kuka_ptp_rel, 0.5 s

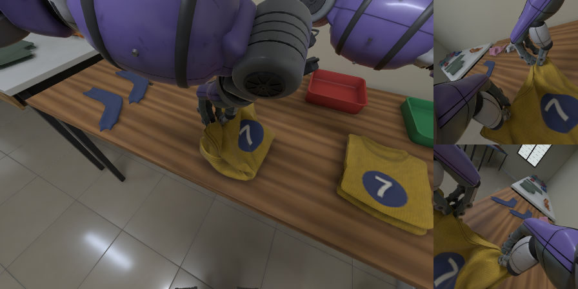R joints 124 38 -86 83 107 -60 -28, 592 -75 164, 1 1 -100, 35 94 2, 0, tips 19 43 121, 22 59 126, 6 56 126, -13 50 122. L joints 141 12 -101 114 76 -102 132, 462 -9 165, 2 1 -100, -84 -54 -2, 0, tips 16 -48 120, 22 -61 126, 4 -57 125, -13 -51 122. Torso joints 342. Base. Head 0 52. Camera 186 0 435, 62 0 -78, 0 -100 0

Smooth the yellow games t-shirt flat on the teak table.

R: PTP_REL {A1 4.57, A2 4.95, A3 3.32, A4 2.05, A5 2.81, A6 -4.28, A7 2.34}
L: PTP_REL {A1 6.99, A2 -2.19, A3 4.21, A4 -3.15, A5 4.69, A6 -0.78, A7 -7.08}
L: SET_index({index_x -0.2, index_y 0.9, index_z -0.6})
